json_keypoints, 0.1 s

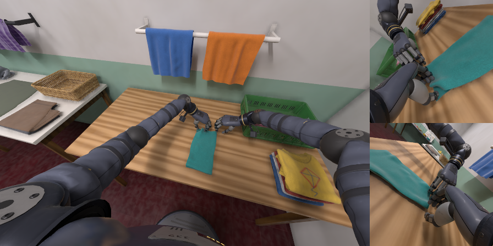R 625 -79 42, 7 27 -96, 1 96 27, 24, tips 15 27 124, 21 66 125, 4 66 125, -13 67 122, -27 69 109. L 625 35 30, 7 -5 -100, 4 100 -5, 31, tips 15 -24 124, 21 -70 125, 4 -70 125, -12 -71 122, -28 -72 109. Base. Head 14 48. Camera 127 19 626, 65 16 -74, 24 -97 0
{"right": {"points": [616.6, -111.0, 157.0, 624.8, -100.1, 35.7, 625.4, -57.9, 47.5], "thumb": [14.8, 27.4, 124.2], "index": [20.7, 66.2, 125.4], "middle": [4.0, 66.3, 125.3], "ring": [-12.6, 67.2, 121.8], "little": [-27.2, 68.8, 109.4]}, "left": {"points": [617.1, 40.9, 149.5, 626.0, 60.1, 28.7, 624.0, 9.2, 31.2], "thumb": [14.9, -23.9, 124.1], "index": [21.1, -69.7, 125.1], "middle": [4.2, -70.2, 125.2], "ring": [-12.4, -70.9, 121.7], "little": [-27.9, -72.1, 109.3]}, "base": [0.0, 0.0, 0.000], "head": [0.243, 0.839]}

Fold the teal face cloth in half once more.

{"right": {"points": [616.1, -111.4, 156.1, 624.4, -100.7, 34.9, 624.9, -58.2, 46.7], "thumb": [15.0, 27.8, 124.1], "index": [20.7, 66.2, 125.9], "middle": [4.6, 66.3, 125.3], "ring": [-12.6, 67.1, 121.8], "little": [-27.1, 68.6, 109.4]}, "left": {"points": [617.4, 40.9, 144.3, 626.4, 60.2, 23.5, 623.9, 9.0, 26.0], "thumb": [15.0, -22.8, 123.9], "index": [21.1, -69.5, 125.1], "middle": [4.1, -70.8, 125.3], "ring": [-12.4, -71.0, 121.8], "little": [-27.9, -72.0, 109.3]}, "base": [0.1, 0.0, 0.000], "head": [0.240, 0.839]}
